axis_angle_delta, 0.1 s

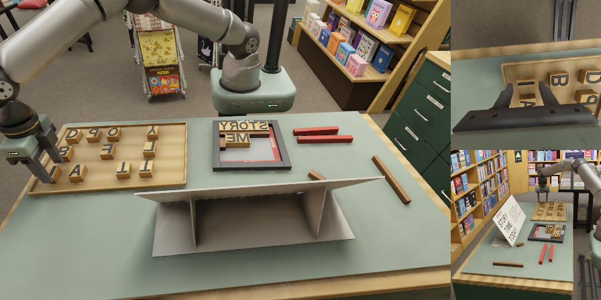R 473 -521 53, 0 0 -100, -100 0 0, 54. Camera 896 -152 498, -71 8 -70, 10 100 2

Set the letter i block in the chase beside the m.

position: 0.0 0.0 -0.6
